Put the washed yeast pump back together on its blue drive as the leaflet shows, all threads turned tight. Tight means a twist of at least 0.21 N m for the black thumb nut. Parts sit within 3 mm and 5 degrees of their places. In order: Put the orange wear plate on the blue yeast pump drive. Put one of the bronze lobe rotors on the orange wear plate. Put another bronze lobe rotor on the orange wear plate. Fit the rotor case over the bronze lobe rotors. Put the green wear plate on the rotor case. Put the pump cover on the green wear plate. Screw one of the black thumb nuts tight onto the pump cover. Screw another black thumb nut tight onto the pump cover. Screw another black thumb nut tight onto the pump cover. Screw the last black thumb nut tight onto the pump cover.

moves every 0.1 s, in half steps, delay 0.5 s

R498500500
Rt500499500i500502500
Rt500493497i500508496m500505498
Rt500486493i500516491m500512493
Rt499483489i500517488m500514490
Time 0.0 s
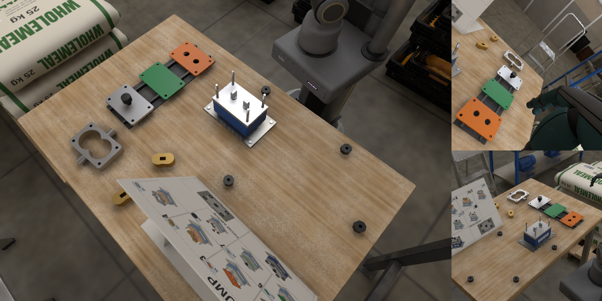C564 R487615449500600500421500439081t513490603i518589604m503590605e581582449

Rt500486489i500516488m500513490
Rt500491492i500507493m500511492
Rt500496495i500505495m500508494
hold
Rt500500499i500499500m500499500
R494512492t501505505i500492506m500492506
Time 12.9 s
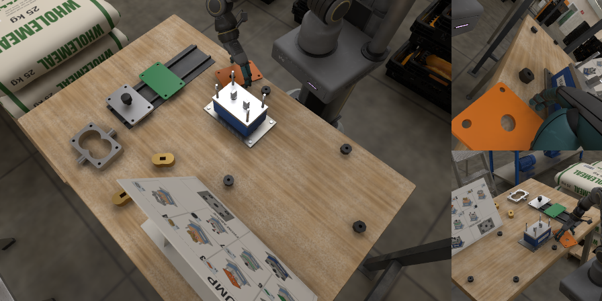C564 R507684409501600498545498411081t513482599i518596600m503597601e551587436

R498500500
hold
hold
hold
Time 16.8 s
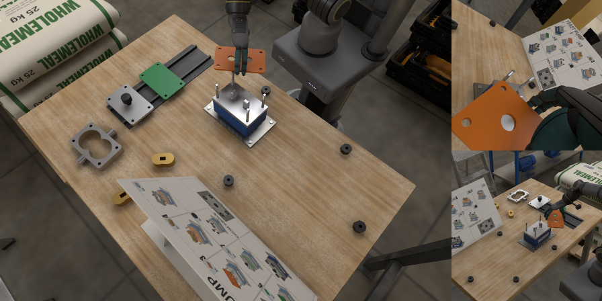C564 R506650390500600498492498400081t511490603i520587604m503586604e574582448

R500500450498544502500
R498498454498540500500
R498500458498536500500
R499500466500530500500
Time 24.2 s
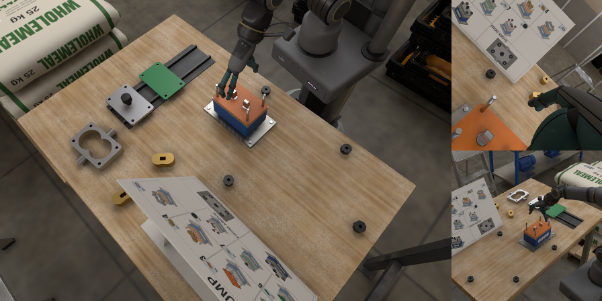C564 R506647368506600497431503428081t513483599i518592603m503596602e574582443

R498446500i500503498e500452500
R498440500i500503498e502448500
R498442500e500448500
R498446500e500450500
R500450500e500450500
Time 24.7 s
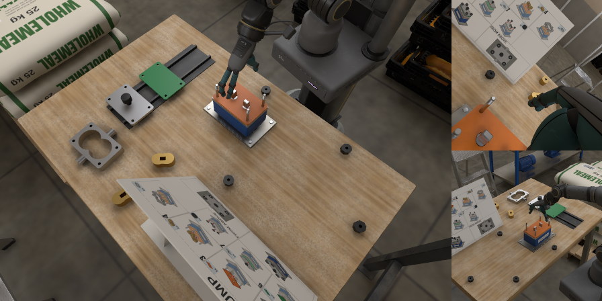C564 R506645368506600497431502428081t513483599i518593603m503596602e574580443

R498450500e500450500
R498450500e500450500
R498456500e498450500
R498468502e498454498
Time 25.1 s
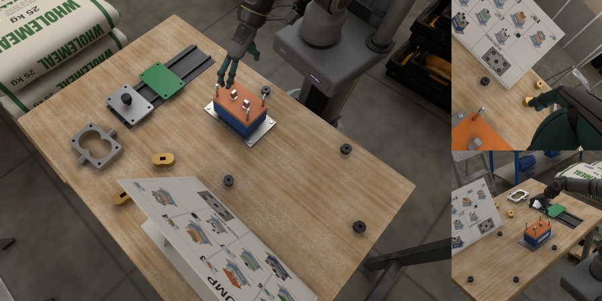C564 R505635368506600497431502428081t513483599i517592603m503596602e574571443

R498484502
hold
R500498500
hold
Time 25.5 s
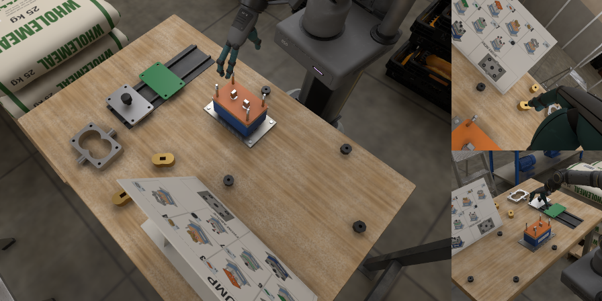C564 R506626368506600497431502428081t513483599i517592603m503596602e574562443

hold
hold
B502500501
R498500500i500503498 B510499505
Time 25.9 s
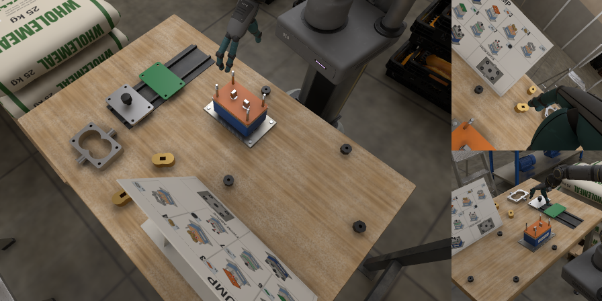C564 R505622369506600497431503428081t513483599i517592603m503596602e574556443

Ri500503498 B523497511
Ri500503498 B531496515
B527497513
B514499507
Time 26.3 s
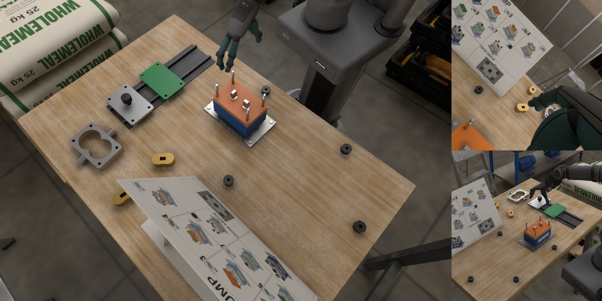C564 R506622368506600497431502428081t513483599i517593603m503596602e574556443

hold
B501500501
B502499501
B504499502
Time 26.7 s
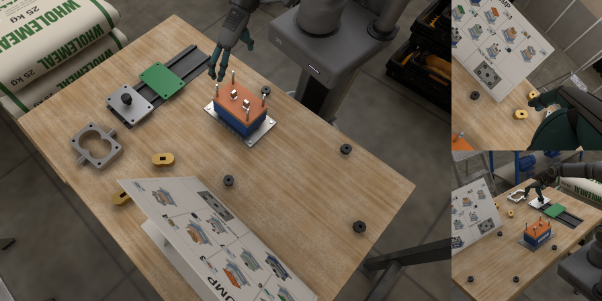C564 R500622361507600498433503425081t513483599i517592603m503596602e567556439

B505499502
B506500503
B506500503
B507499503
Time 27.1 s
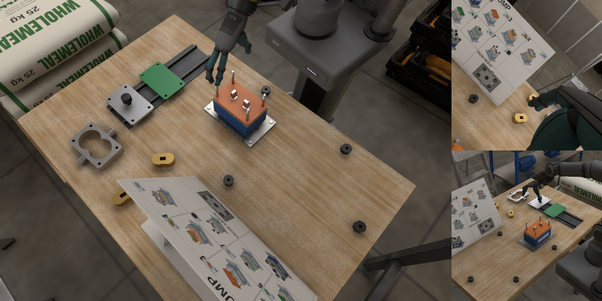C564 R500621359506600497434502425081t513483599i517592603m503596602e564556437

B508499504
B509499505
B509499505
B510499505
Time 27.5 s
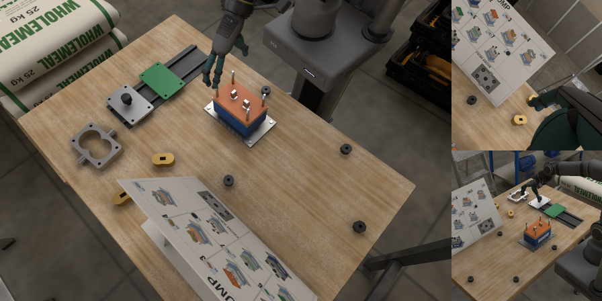C564 R498622357507600498435502424081t513483599i517592603m503596602e563556436

B511499505
B511498505
B511498505
B511499505
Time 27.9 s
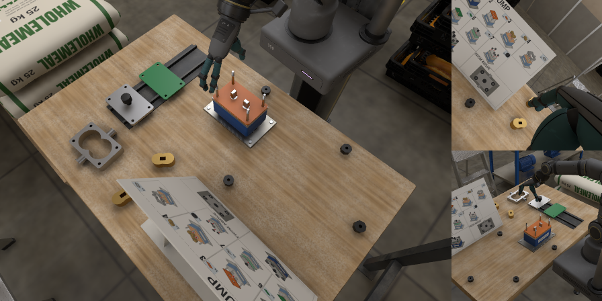C564 R496622354507600498436502424081t513483599i517593603m503596602e560556433

B511499505
B511499506
B511499506
Ri500503498 B510499505
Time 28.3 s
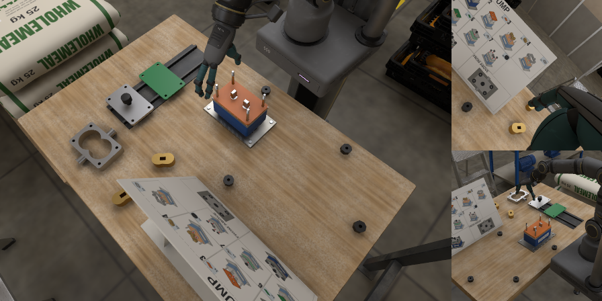C564 R494622351507600498437503423081t513483599i517593603m503596602e557556431

B510498505
B510498505
B509499504
B508499504
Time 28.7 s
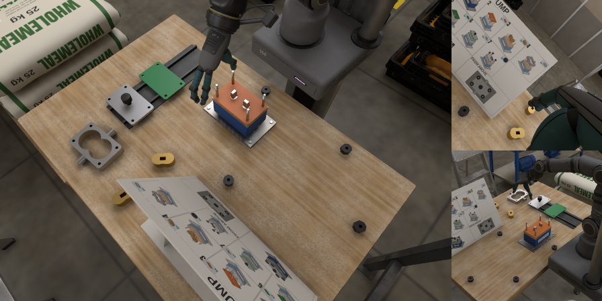C564 R492622347507600498438502422081t513483599i517593603m503596602e553556428

B507499504
B507499503
B506500502
B505500502
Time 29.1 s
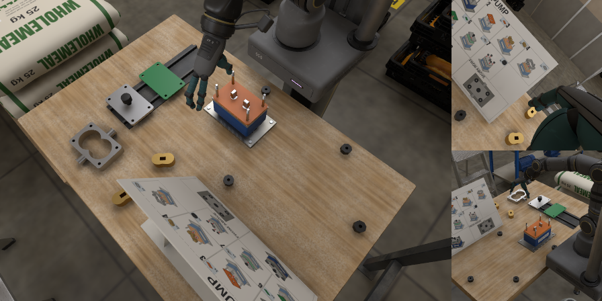C564 R489622344507600498439502421081t513483599i517593603m503596602e550556425

B503500502
B502499502
hold
B501500500
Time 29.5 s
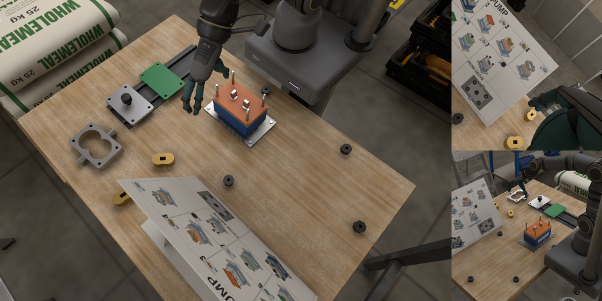C564 R488622341507600498440502420081t513483599i517593603m503596602e547556423

hold
B501500501
B502500501
B503500501
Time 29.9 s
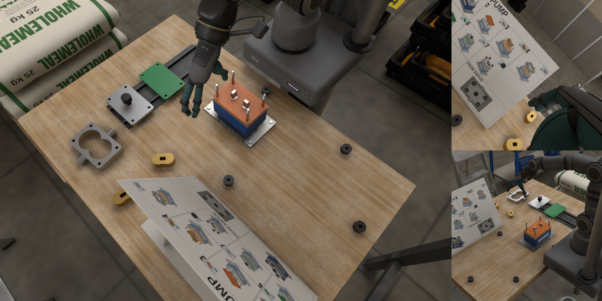C564 R487622340507600498440502420081t513483599i517593603m503596602e546556422

B503499501
B504499502
B504499502
B505500502
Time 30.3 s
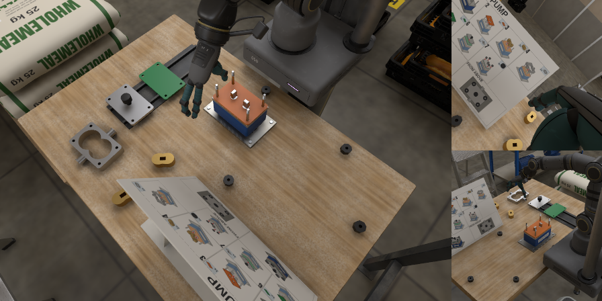C564 R487622340507600498440502420081t513483599i517593603m503596602e546556422

B505500503
B505500503
B505499503
B506499502
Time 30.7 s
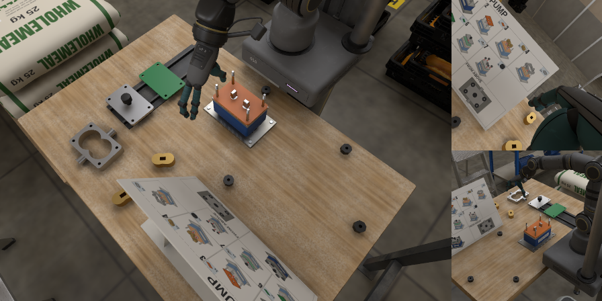C564 R486622339507600498441502420081t513483599i517593603m503596602e545556421

B506499502
B505499503
B504499503
B504500502
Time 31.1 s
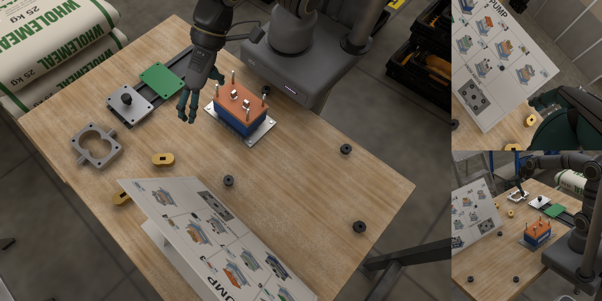C564 R486622337507600498441502419081t513483599i517593602m503596602e543556420

B504500502
B504500502
B504499502
hold
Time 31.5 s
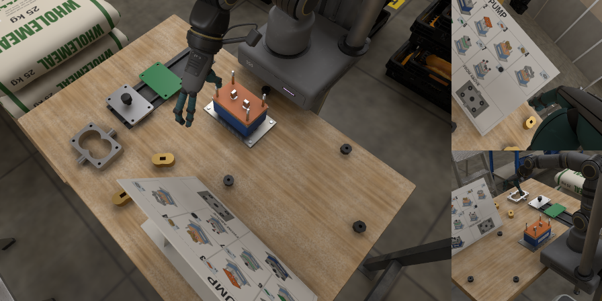C564 R484622335507600498442503419081t513483599i517594602m503596602e542556419

B502500501
hold
hold
hold
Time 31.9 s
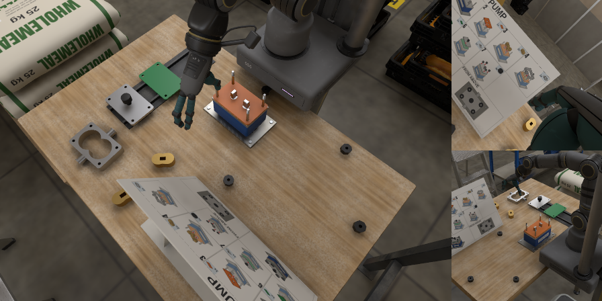C564 R484622333507600498442502418081t513483599i517594602m503596602e540556417

R482512495498502498500t500501501i500499500m500499501
R465526485496506496500t500506504i500491504m500494504
R443544476494508494500t500511505m500489504
R429556471494510494500t500504501m500498500
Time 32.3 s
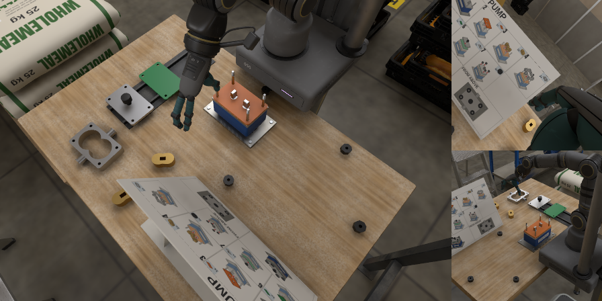C564 R483622332507600498443503418081t513483599i517594602m503596602e540556417

R419566467492512494500t500501501m500498501
R413568465490514492500t500502501m500496500
R413570465490514492500t500501501m500497501
R411570465490514492500t500504501m500496500
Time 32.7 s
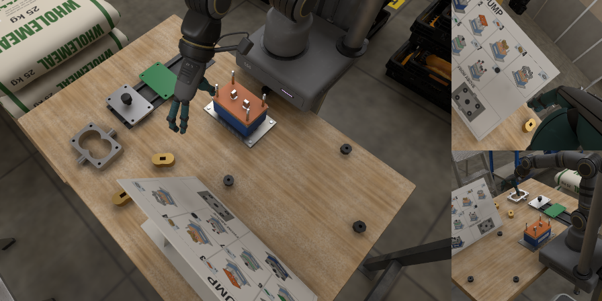C564 R480624331508600497441502419081t512485601i517589604m503593604e537556415

R411570463490514492500t500503501
R413570463490514492500t500503501m500498500
R413570463490514492500
R413570463490512494500
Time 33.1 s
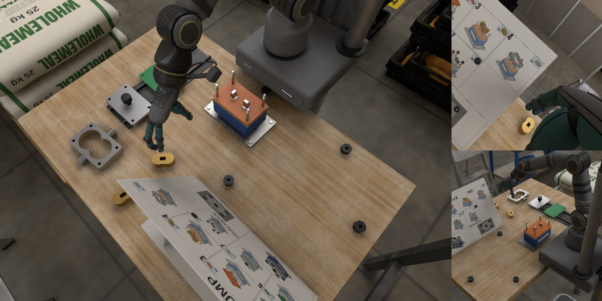C564 R466636325512599491435501424081t512490603i517585605m503587605e525559406

R413570465490512494500
R413570465490514494500
R419566467490514494500
R429562469490512494500
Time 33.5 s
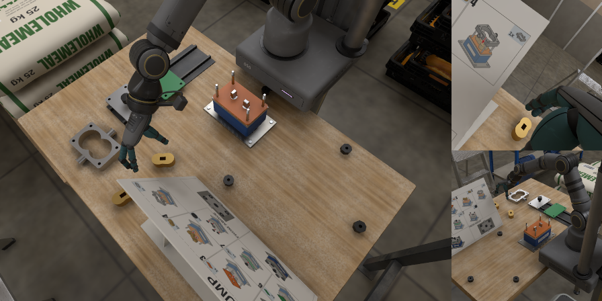C564 R450649318517597485429501430079t512493604i517585605m503585605e510568397

R449554476492508496500
R469544483
R488526492498502500500
R496510496498502500500
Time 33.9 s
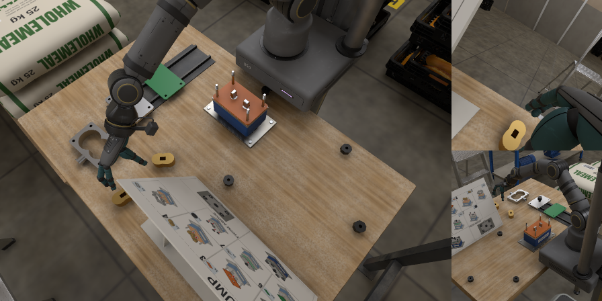C564 R434662311520596478424501435078t512494605i517585605m503585605e497582390

hold
hold
hold
hold
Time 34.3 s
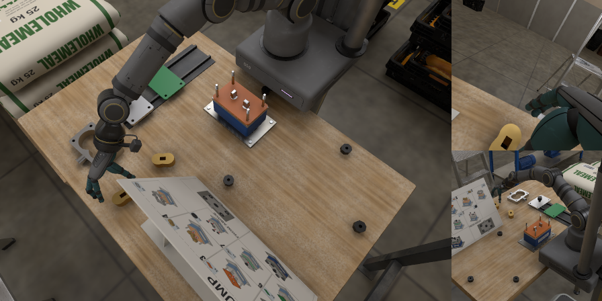C564 R426671307521594474421501439078t512494605i517585605m503585605e490597385

hold
hold
R502498502
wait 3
R500520498
R502540496
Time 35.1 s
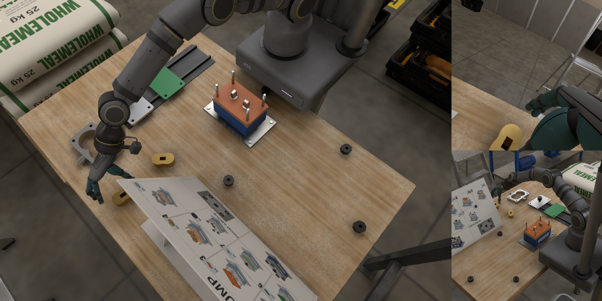C564 R425672307521594473420500439078t512494605i517585605m503585605e489598385

R504550494
R504546494
R504534496
R502524498
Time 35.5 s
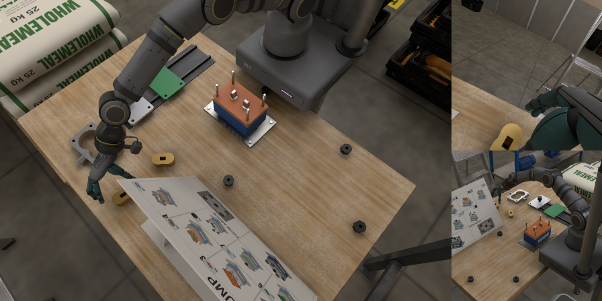C564 R426672307521594473420500439078t512494605i517585605m503585605e489598385

hold
hold
hold
R502500502t500502500i500498500m500497500
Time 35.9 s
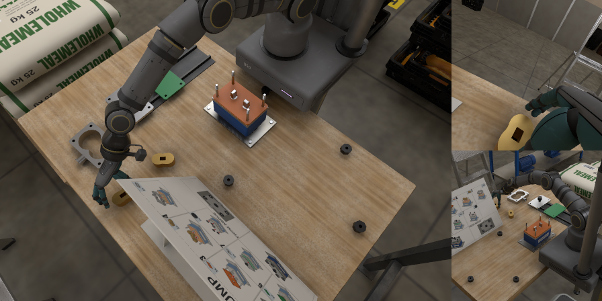C564 R426681306521594473421500439078t512494605i517585605m503585605e488603384

R502502502500500502500t500504500i500496500m500495500
Ri500496500m500495500
Rt500503499i501496499m500495500
Rt500503500i501496500m500495500
Rt500504500i500496500m500495500
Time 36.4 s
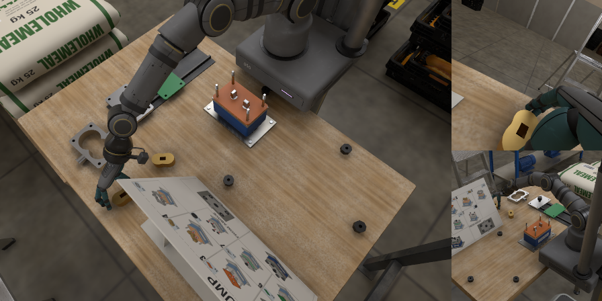C564 R427683305521594473420500439078t512494605i517585605m503585605e488605384

Rt500505500i500494500m500495500
Rm500495500
Rt500504500i500495500m500495500
Ri500498500m500499500
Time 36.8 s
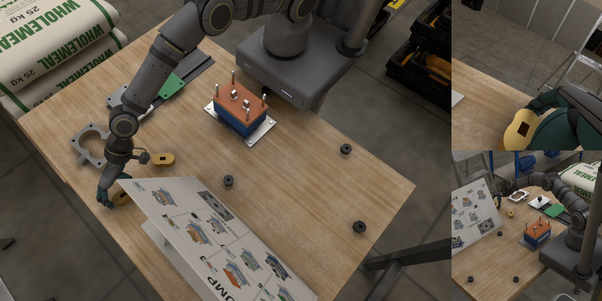C564 R427683306520594473421499439067t513499604i518579605m503579605e488604384

Rt500513500i500492500m500497500
Rt501523498i499487499m500493499
Rt501526497i499484499m500492499
Rt501527497i499483499m500489499
Ri500482499
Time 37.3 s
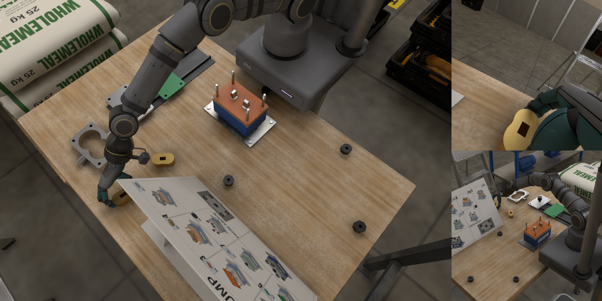C564 R427683306520594473421499439057t513504605i518573605m503574605e488604384

hold
R500494502i499483498
R500486502
R498472506
R498456510
R503446514500506500500
R509452516500516500500
R517462519500528500500
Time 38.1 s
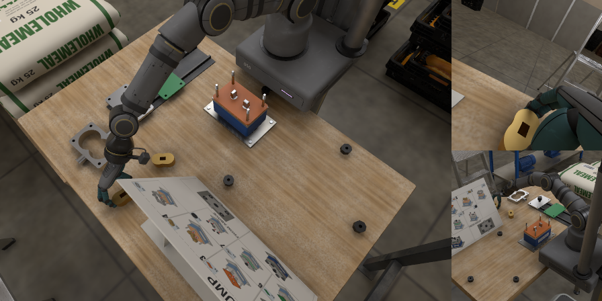C564 R427683306520594473420499439055t512505605i518572606m503573605e488604384

R527470527500538500500
R535470535502542500500
R542472538502544500500
R546472540500546500500
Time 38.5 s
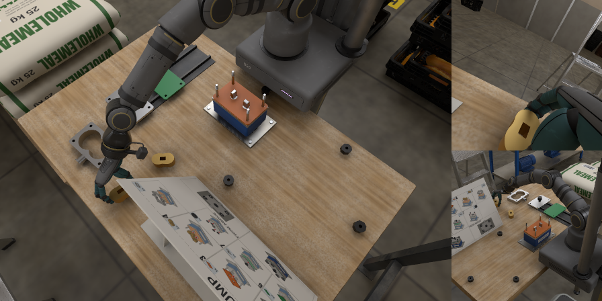C564 R427677307520594473420499440055t512504605i518572605m503572605e489599385

R544476540500546500500
R542476538500546500500
R539478536502546500500
R541478534502546500500
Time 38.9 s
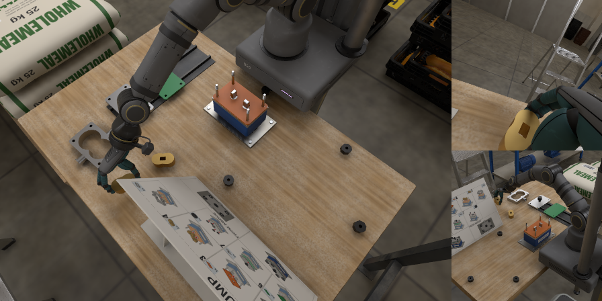C564 R431671311514594469409499458055t512504605i518572605m503572605e498587383

R541478534502546500500
R539478535500546500500
R539478535500546500500
R539478535502546500500
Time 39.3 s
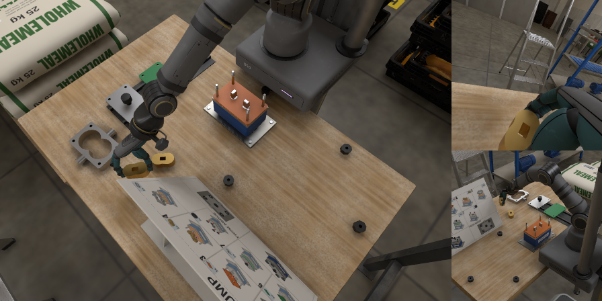C564 R439667318505594466401500485055t512504605i518572605m503572605e515579377

R539478533502546500500
R539478533502546502500
R539478533502546502500t503527496m501490498
R541478534502546502500
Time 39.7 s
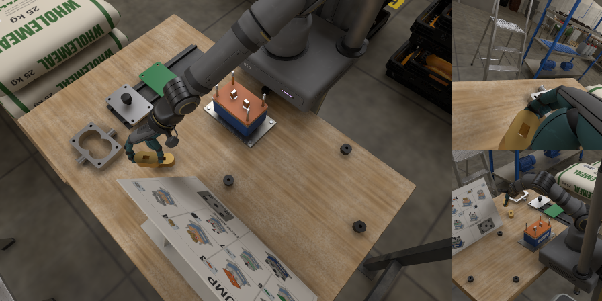C564 R446664325495594466401500514055t512504605i518572605m503572605e535580369

R539478533502544500500
R539480533502544500500
R539480535502546500500
R539480535502546500500
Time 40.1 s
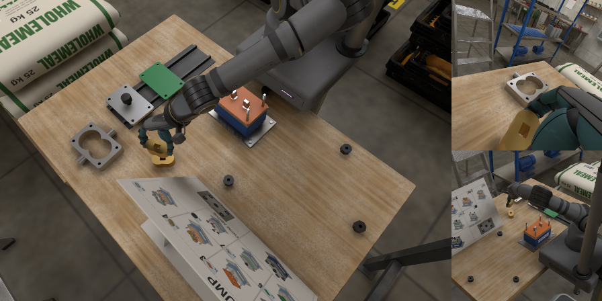C564 R453660331486594469409500542055t512504605i518572605m503572605e551587365

R539478535502546500500
R539480533502546500500
R539480533502546500500
R537480533502546500500
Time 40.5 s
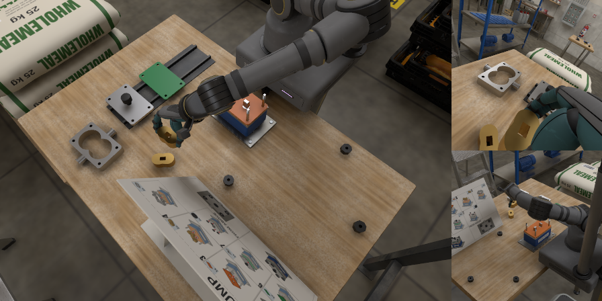C564 R460657337477594474424500565055t513504604i518572605m503572605e562594364

R537478533502546500500
R537480533502546500500
R539482535500546498500e506514498
R539482535500544498500e504512498
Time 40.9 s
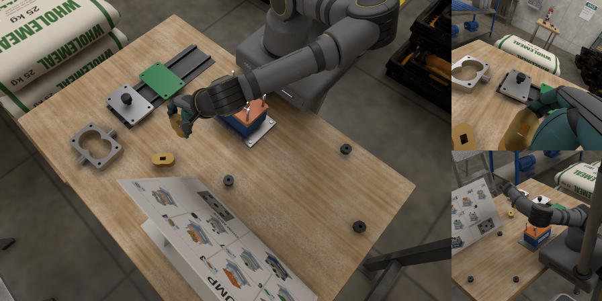C564 R467653343471594482446500584055t513504604i518572605m503572605e567598364

R539484535502544498500e502510498
R537486535502546500500
R537488535502546500500
R539490535502546500500
